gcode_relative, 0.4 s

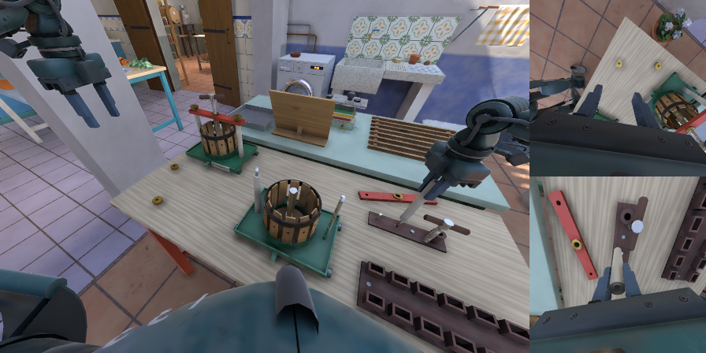R 477 -379 162, -1 -1 -100, -100 0 1, 19. L 467 443 327, -2 1 -100, 100 0 -2, 53. Base. Head 7 43. Camera 112 10 510, 73 9 -68, 12 -99 0

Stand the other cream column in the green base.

T1 G91 G1 X-21.8 Y52.4 Z54.9 A0.0 B0.0 C0.0 S0.1
